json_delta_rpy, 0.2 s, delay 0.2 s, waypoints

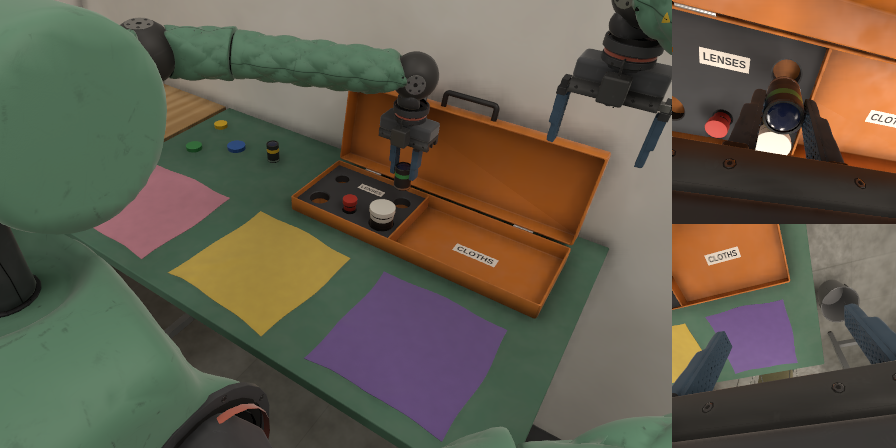R 732 -268 339, 0 0 -100, 0 -100 0, 110. L 835 76 109, -1 0 -100, 0 -100 0, 35. Camera -16 -333 714, 64 44 -63, 57 -82 1

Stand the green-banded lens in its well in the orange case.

{"right": {"position": {"x": 0.2, "y": 1.1, "z": 0.2}, "rotation": {"roll": -0.1, "pitch": 0.0, "yaw": 0.0}}, "left": {"position": {"x": 3.5, "y": -5.1, "z": -36.0}, "rotation": {"roll": -0.3, "pitch": -0.1, "yaw": 0.2}, "grip": 0.27}}
